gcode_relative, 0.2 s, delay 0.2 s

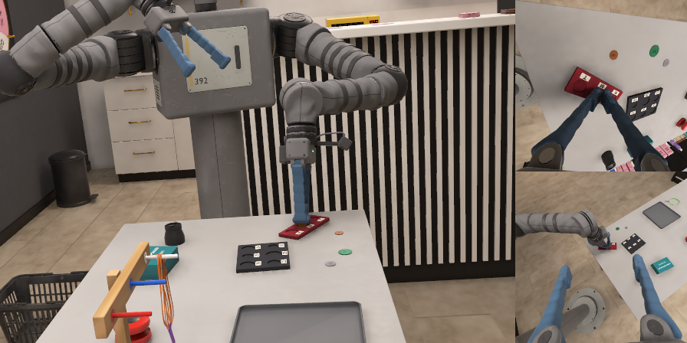R 421 -95 345, 49 47 -73, 70 -72 1, 124. L 606 35 26, 30 -17 -94, 81 -46 35, 0. Camera 1830 -379 476, -93 25 -26, 28 96 -8

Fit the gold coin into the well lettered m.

T2 G91 G1 X0.0 Y0.0 Z0.0 A0.0 B0.0 C0.0 S15.8
